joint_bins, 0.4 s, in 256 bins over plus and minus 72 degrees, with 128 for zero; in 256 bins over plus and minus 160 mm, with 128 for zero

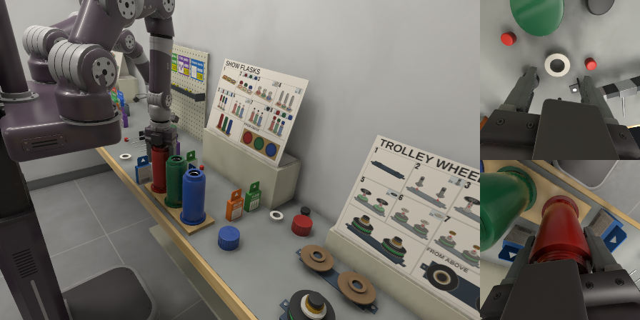R joints -27 34 36 116 0 -6 167, 289 -72 135, 0 0 -100, -64 77 0, 69. L joints 28 70 22 49 0 38 -60, 501 429 72, 0 0 -100, -52 -85 0, 68. Torso joints 853. Base. Camera -95 -855 598, 63 63 -46, 74 -66 10

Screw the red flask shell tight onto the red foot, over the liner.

128 127 127 130 129 127 97 233 128 128 128 128 128 128 128 184 128 128 128 128
